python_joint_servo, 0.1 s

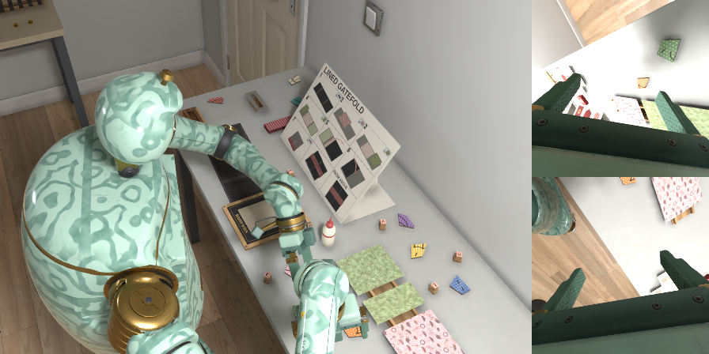R joints 77 60 -67 132 -144 120 -60, 390 -241 271, 20 0 -98, 98 -5 20, 110. L joints 48 28 -64 116 -145 77 29, 391 -30 170, 13 -64 -76, 41 73 -54, 110. Torso joints 386. Base. Camera 155 -717 1270, 14 67 -73, 98 -19 1
right.servo_j([1.338, 1.041, -1.170, 2.306, -2.515, 2.097, -1.042])
right.gripper.move(0.110)
left.servo_j([0.842, 0.488, -1.114, 2.022, -2.530, 1.349, 0.504])
left.gripper.move(0.110)
torso.move(0.386)
base.move(0.000, 0.000, 0.000)

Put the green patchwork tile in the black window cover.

right.servo_j([1.335, 1.042, -1.169, 2.306, -2.515, 2.094, -1.041])
left.servo_j([1.015, 0.402, -1.340, 1.963, -2.570, 1.379, 0.680])
